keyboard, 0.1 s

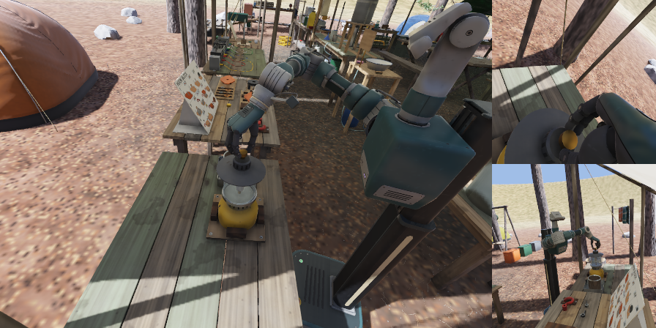R 19 382 545, 2 100 -4, -84 -1 -54, 26, tips 15 24 124, 24 63 126, 6 65 126, -10 40 66, -22 39 59. Camera 1441, 5 62 78, 100 -8 0

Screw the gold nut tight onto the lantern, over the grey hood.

> x4 index 0 1 0 middle 0 -2 0
